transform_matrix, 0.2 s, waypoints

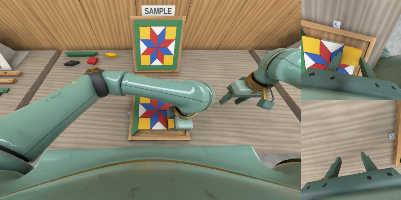R 341 -364 87, -1 0 -100, 2 100 0, 60. L 264 -110 64, 0 0 -100, -100 2 0, 53. Base. Camera 139 -2 485, 48 -1 -88, -2 -100 0
right matrix: -1.000 0.020 -0.011 0.341 0.020 1.000 -0.004 -0.364 0.011 -0.004 -1.000 0.087; gripper: 0.060
left matrix: -0.022 -1.000 0.004 0.264 -1.000 0.022 0.004 -0.110 -0.005 -0.004 -1.000 0.064; gripper: 0.053
base: 0.000 0.000 0.000

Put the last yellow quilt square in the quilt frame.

left matrix: -0.021 -1.000 0.004 0.265 -1.000 0.021 0.005 -0.109 -0.005 -0.003 -1.000 0.064; gripper: 0.043
